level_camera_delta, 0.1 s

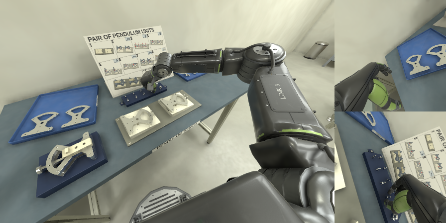R -90 378 511, 10 95 29, -91 -3 42, 6, tips 15 32 124, 15 62 125, 6 44 75, -10 40 66, -22 39 59. L -583 227 139, 0 100 1, 57 0 -82, 80, tips 15 1 124, 24 -95 125, 7 -94 125, -10 -40 66, -22 -39 60. Base. Camera 408, 0 74 68, 100 0 0

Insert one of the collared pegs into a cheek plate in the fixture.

R500500500500500500498t500502500i500498500m500501499r500500501l500500500 L500500500500500500500t500500500i500499500m500500500r500500500l500500499 B500500500
